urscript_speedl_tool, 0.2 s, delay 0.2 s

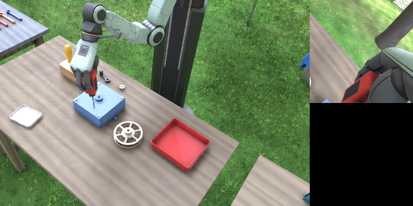R -198 760 785, 2 100 1, -33 2 -94, 35, tips 14 27 148, 31 80 149, 9 83 149, -14 52 68. Camera 1021, 6 74 67, 100 -7 0

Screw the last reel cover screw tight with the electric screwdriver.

speedl(in_tool([-0.189, -0.044, -0.001, -0.01, 0.03, 0.37]), a=5)
rq_move(211)
set_thumb([0.000, 0.000, 0.000])
set_index([0.000, 0.000, 0.000])
set_middle([0.000, 0.000, 0.000])
set_ring([0.000, 0.000, 0.000])
